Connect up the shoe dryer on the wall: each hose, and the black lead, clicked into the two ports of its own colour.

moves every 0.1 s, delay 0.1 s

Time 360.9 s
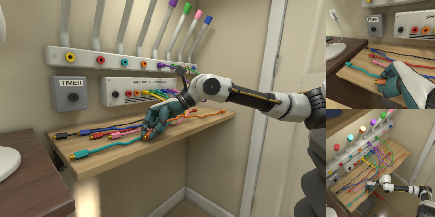C512 R491538358461577449424504565001t511538623i515564627m507546562r490543556l478542551e605513345

R504497487500503500500
R506496477500506500500
R506495473500509501500
R497496479500508501500
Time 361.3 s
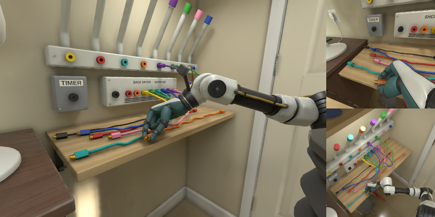C512 R492537352458577452428504570001t510538623i516564627m507545563r490543556l478542551e607517338

R488499491500505500500t503517493i502482494
R483501501t503515495i502483495
R485502505500499500500
R491501505
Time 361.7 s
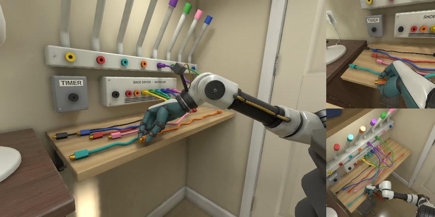C512 R487538351456577453431504572001t510538623i515564627m507545563r490543556l478542551e599525331

hold
hold
hold
hold
hold
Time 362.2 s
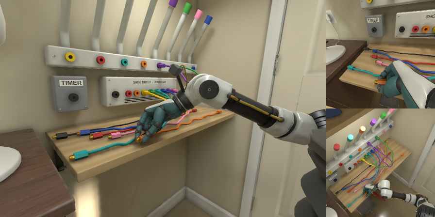C512 R486538352456576453431504572001t510538623i516564627m507545563r490543556l478542551e598525331

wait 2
R501502499t503511496i502484495
R501504498t503508497i502486496
R502506498t503506498i501488496
R501504498t503506499i501489497r500500501
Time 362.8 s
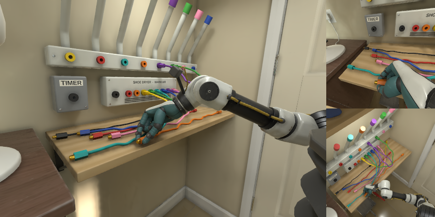C512 R487540352456576453431504572003t510536624i516562626m507545563r490543556l478542551e599525330

R501502498t503506499i501491498m500500501r500499502l500499501
Rt503506499m500500502l501499502
Rt503505499i501492498m500499503r500499502l501499502
Rm500499503r500499502l501499502
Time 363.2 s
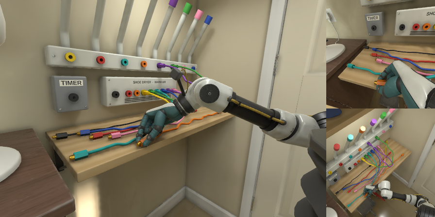C512 R487540351456576453431504572004t511534624i515562627m507544565r490542558l479541552e599526329

Rm499500503
Rr500500502l500500502
Rt501503499i501496499m500500501r500500501l500500501
Rt500501500i500501500m501500499r500500499l500500499
Rt500498500i500502500
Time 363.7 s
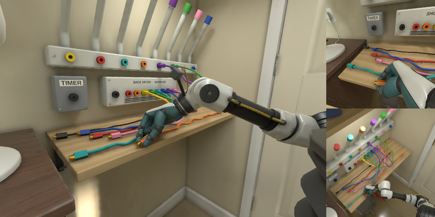C512 R487540351456576453431504572004t512534624i516562627m506544567r490542560l478540554e599526329

Rt500496500i499504500
Rt501494500i499505499m500499501r500500501l500500501
Rt502496500i499503499m499500502r500500503l501499502
Rt503499500i500500499m499501504r500500504l501498503
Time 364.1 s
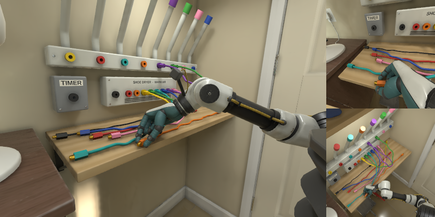C512 R487540351456576453431504572011t512529625i515566626m507544567r490541559l478540554e599526329

Rm499501504l501498503
Ri500498500r500500502l500500502
Rm500500502r500500502l500500502
Rm500500502r500500502
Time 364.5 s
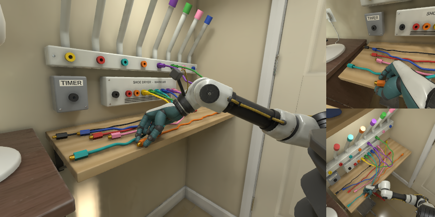C512 R487540351456576453431504572011t514529624i515565626m506544572r490541564l479538558e599526329

Rm500500502l500500502
Rm500500502r500499501
Rr500499501
Rm500499501r500499501
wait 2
R502499503499495501500
R503499507499491501500
R504500509498489501500
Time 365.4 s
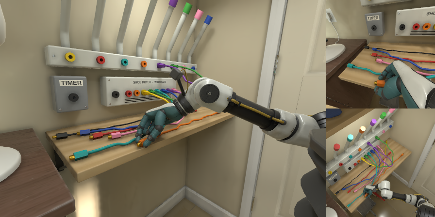C512 R488541352458576450427504568010t514529624i515565626m506543574r490540566l478539559e601523334

R504500508498490501500
R503501504499493501500
R501501501500497501500
hold
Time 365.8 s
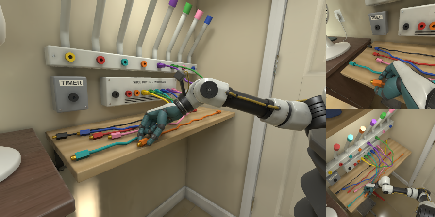C512 R489541355462574445421504561010t514529624i515565626m506543574r490540566l478539559e603517341

hold
hold
Rt501505500i501495500
hold
Rt500505500i500494500
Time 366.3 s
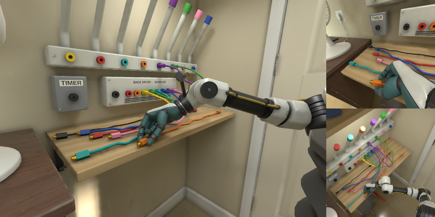C512 R489541355461574445421504561007t515531625i516563626m506543574r490540566l478539559e603517341

Rt500504499i500495499
Rt501510497i501489497m500500498r500500498l501501499
Rt502516495i503484494m500500497r500500497l501501497
Rm500500497
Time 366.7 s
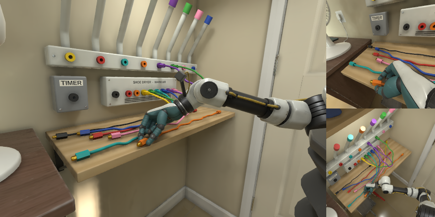C512 R489541355461574445421503561005t515532625i515562626m506543573r490540565l479539559e603517341

Ri502484495m500500497r500500497l501500497
Rm500500497r500500497
Rm500500497l500500498
R501500498m500500497r500500497l500500498
